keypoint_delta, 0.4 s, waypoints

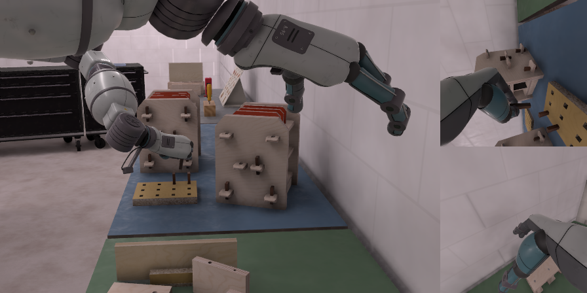R 159 111 584, 44 72 54, 77 0 -64, 119, tips 21 -14 152, 34 129 154, 9 130 155. L -124 404 1367, 10 47 88, -99 3 10, 0, tips 21 -44 153, 25 -68 155, 9 -55 78. Base. Camera 565, 0 26 96, 100 1 0

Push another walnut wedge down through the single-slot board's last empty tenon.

R500499500500500500500499500t500500500i500501500m500500500 L599478393510496502518499497t502485495i502515494m500501501 B500500500
